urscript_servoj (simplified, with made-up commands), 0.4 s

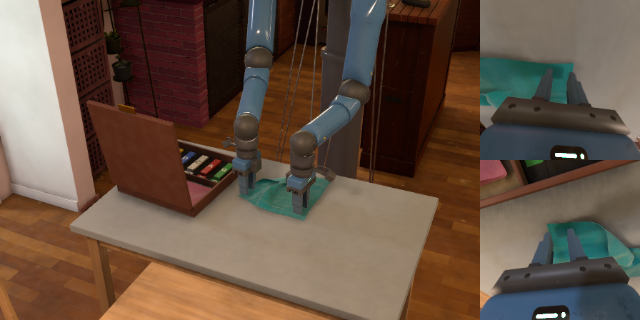R joints -36 27 54 0 -81 -65, 485 82 811, 0 0 -100, -98 -19 0, 30. L joints 9 3 88 0 -91 -88, 447 275 811, 0 0 -100, 98 19 0, 30. Torso joints 766. Base. Camera 1605 1211 1875, -60 -62 -52, -71 70 -2
right: servoj([-0.6352, 0.4642, 0.9436, -0.0007, -1.4097, -1.1275])
right: rq_move(173)
left: servoj([0.1596, 0.0475, 1.5298, -0.0005, -1.5796, -1.5366])
left: rq_move(173)
set_torso([0.766])
set_base([0.000, 0.000, 0.0000])

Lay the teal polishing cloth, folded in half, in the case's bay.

right: servoj([-0.6355, 0.4900, 0.8373, -0.0006, -1.3266, -1.1278])
left: servoj([0.1600, 0.0553, 1.4608, -0.0003, -1.5163, -1.5368])
set_base([0.000, 0.000, -0.0002])
